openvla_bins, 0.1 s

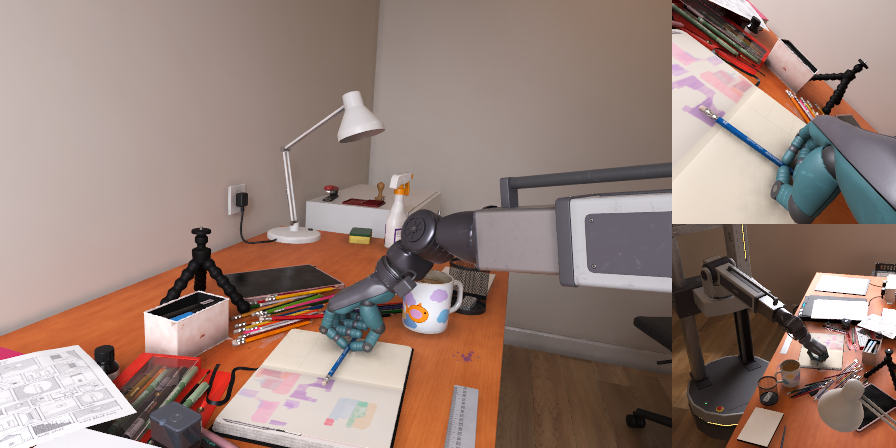R 21 204 780, -5 98 21, -94 -12 33, 0, tips 17 38 104, 19 55 103, 6 37 87, -9 31 78, -18 33 71. Camera 361, 5 -98 -20

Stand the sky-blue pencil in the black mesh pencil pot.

128 128 128 128 128 128 0 128 128 128 128 128 128 128 128 128 128 128 128 129 128 127
